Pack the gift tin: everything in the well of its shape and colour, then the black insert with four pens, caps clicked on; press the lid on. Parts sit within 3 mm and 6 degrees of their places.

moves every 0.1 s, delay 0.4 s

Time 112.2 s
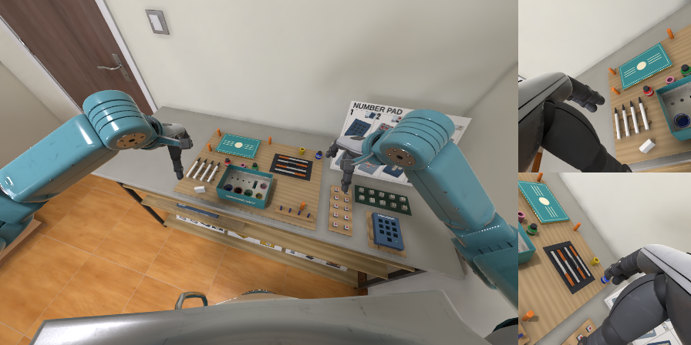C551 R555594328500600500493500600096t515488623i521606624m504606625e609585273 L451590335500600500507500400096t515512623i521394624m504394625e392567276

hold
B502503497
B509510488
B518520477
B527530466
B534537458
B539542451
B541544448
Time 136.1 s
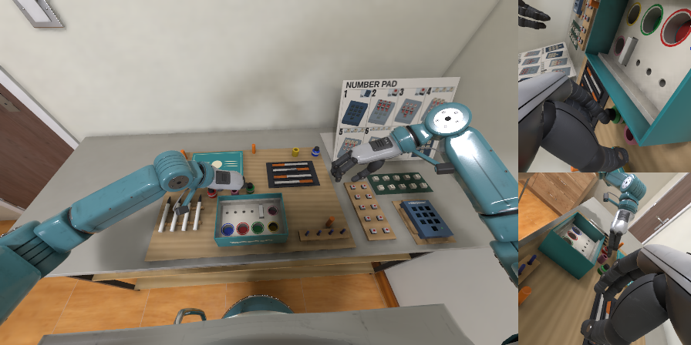C551 R563599327480598500402480501036t515521624i524572625m507572626e617579267 L481622333497588547400500493022t515479624i515427625m506457574e401583269

hold
Lt500497500i500502500
Lt500495500i500504500
Lt500495500
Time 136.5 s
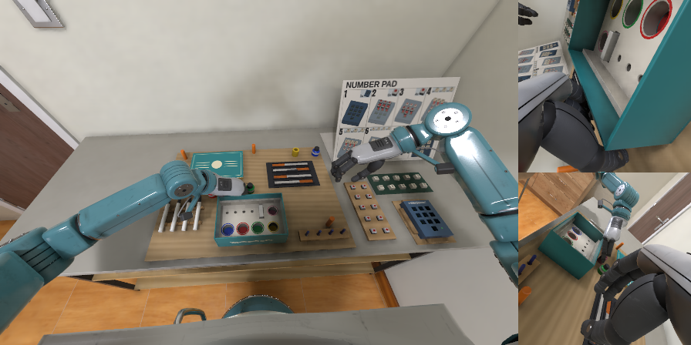C551 R563599327480598500402480501036t515521624i524572625m507572626e617579267 L481627333497588547400500493022t515479624i515427625m506457574e402585268

Lt500495500i500504500
Lt500496500i500504500
Lt500496500i500504500
Lt500496500i500504500
Lt500496500i500504500
Lt500498499i500502499
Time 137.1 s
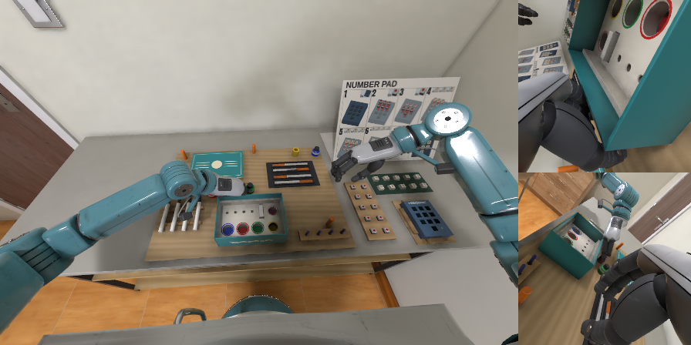C551 R563600327480598500402480501036t515521624i524572625m507572626e617579267 L481627333497588547400500493015t515474624i516431625m506457574e402585268

Lt500495498i500506498m500500499
Lt501491497i501509497m500500497
Li501509498
Lt500491498m500500497
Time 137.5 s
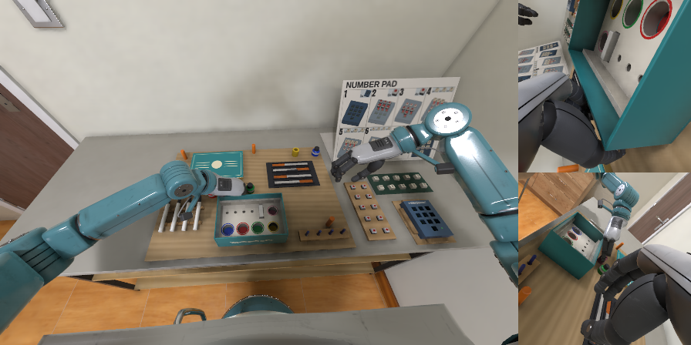C551 R563600327480598500402480501036t515521624i524572625m507572626e617579267 L481627333497588547400500493011t515471625i516433626m506457574e402585268

Lm500500497
Li501509498m500500497
Lm500500497
hold
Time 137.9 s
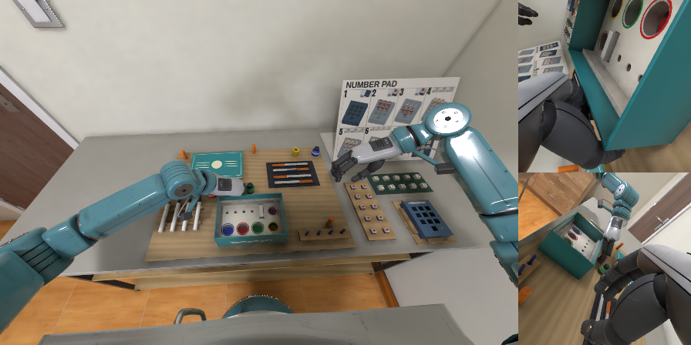C551 R563600327480598500402480501036t515521624i524572625m507572626e617579267 L481627333497588547400500493009t516470624i516434625m506457571e402585268

L500498500m500500497
L500489500
L500479500500502500500m500500497
L499470500500508500500
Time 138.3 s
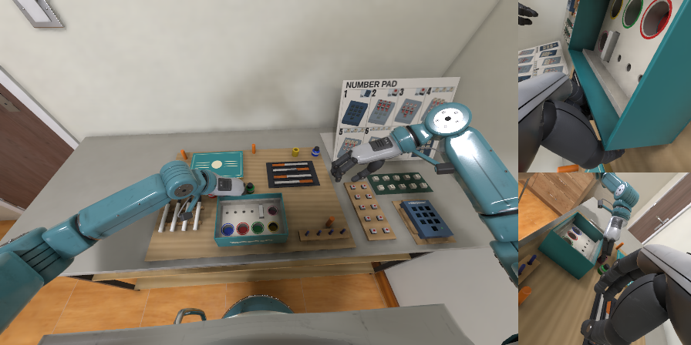C551 R563600327480598500402480501036t515521624i524572625m507572626e617579267 L481627333497588547400500493009t515470624i516434625m506457567e402585268

L499464500500514500500
L502464499500517500500m500499499
L507470496500518500500
L516480491500518500500
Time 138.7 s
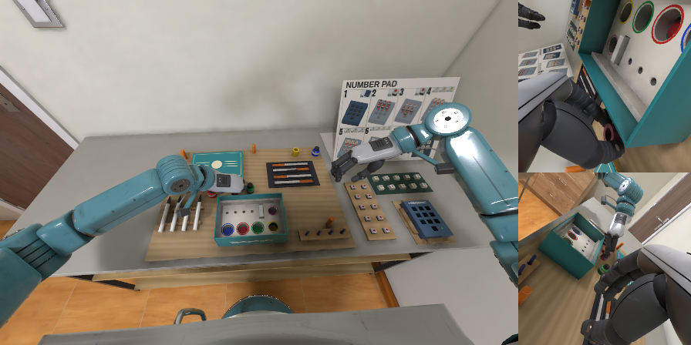C551 R563600327480598500402480501036t515521624i524572625m507572626e617579267 L481619332499588547400500498009t515470624i515434625m506457564e400582270

L525490486499518500500
L531497482499518500500
L533500481500518500500
L534500481500518500500
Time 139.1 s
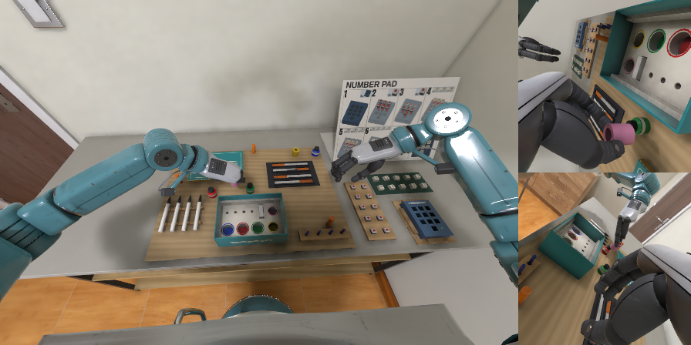C551 R563600327480598500402480501036t515521624i524572625m507572626e617579267 L485607331511588546403500524010t515470624i515434625m506456563e400575276

L534500481500518500500
L533500481500518500500
L531503482500517500500
L520514489500514500500
